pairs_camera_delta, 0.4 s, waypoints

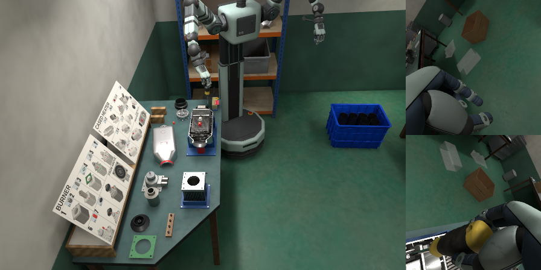R 17 -283 1688, 2 75 66, 51 56 -65, 22, tips 12 20 104, 20 58 106, 5 52 104, -8 36 47. L 721 -586 1887, 8 72 69, -8 -68 73, 5, tips 13 -26 104, 13 -52 106, 5 -36 63, -9 -34 56. Base. Camera 2060, -7 -73 -68

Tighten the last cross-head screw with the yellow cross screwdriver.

R: position x=+2 y=+3 z=-2 rotation rx=-3.7 ry=-38.0 rz=-34.7 grip=-15 thumb thumb_x=+3 thumb_y=+21 thumb_z=-6 index index_x=-2 index_y=-18 index_z=-6 middle middle_x=+0 middle_y=-4 middle_z=-2 ring ring_x=+0 ring_y=-1 ring_z=+1 | L: position x=+1 y=+0 z=+0 rotation rx=+0.0 ry=+0.0 rz=+0.0 grip=+1 thumb thumb_x=+0 thumb_y=+1 thumb_z=+1 index index_x=+0 index_y=+0 index_z=+0 middle middle_x=+0 middle_y=+0 middle_z=+0 ring ring_x=+0 ring_y=+0 ring_z=+0 | base forward=+0 left=+0 turn_left=+0.0
